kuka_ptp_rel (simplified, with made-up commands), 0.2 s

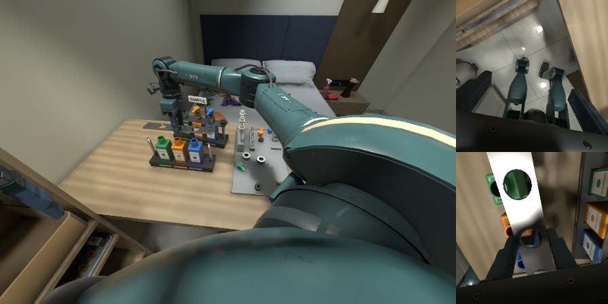R joints 88 35 -85 58 -89 93 -14, 588 -278 184, -5 7 -100, 61 -79 -8, 43. L joints 155 26 -132 120 -39 67 -119, 334 112 331, 0 0 -100, 0 -100 0, 110. Torso joints 414. Base. Head -45 45. Camera 87 -58 544, 50 -50 -71, -71 -71 0

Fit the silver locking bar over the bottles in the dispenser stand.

R: PTP_REL {A1 -2.16, A2 -1.36, A3 2.02, A4 -4.71, A5 5.12, A6 2.19, A7 -2.97}
R: GRIP(32.7)
L: PTP_REL {A1 0.06, A2 0.06, A3 -0.01, A4 0.08, A5 0.00, A6 -0.01, A7 0.02}
